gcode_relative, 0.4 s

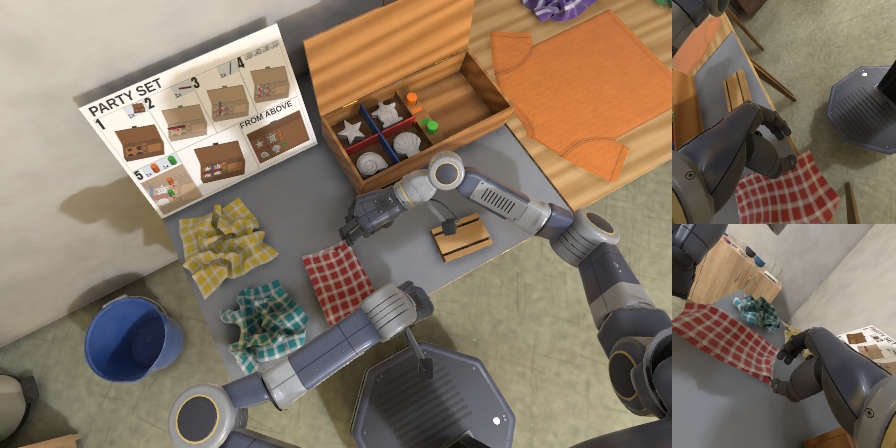R 523 15 66, 3 40 -92, 7 92 40, 31, tips 15 24 124, 23 70 126, 6 70 125, -10 40 66, -21 39 60. L 323 29 68, 0 29 -96, -1 96 29, 31, tips 15 -24 124, 24 -70 125, 7 -70 125, -10 -40 66, -22 -39 60. Base. Camera 303 173 946, 29 -14 -95, -47 -88 -1

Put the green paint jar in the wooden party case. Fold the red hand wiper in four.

T1 G91 G1 X-8.1 Y-5.9 Z29.1 A-4.0 B0.6 C-4.6 S38.0
T1 M100 (thumb) -0.1 -2.9 0.0
T1 M100 (index) 0.0 2.6 0.0
T1 M100 (middle) 0.0 3.4 0.0
T2 G91 G1 X1.5 Y5.6 Z32.5 A-7.8 B-0.6 C4.5 S35.5
T2 M100 (thumb) -0.1 2.0 0.5
T2 M100 (index) 0.0 -2.0 0.0
T2 M100 (middle) 0.0 -2.1 0.0
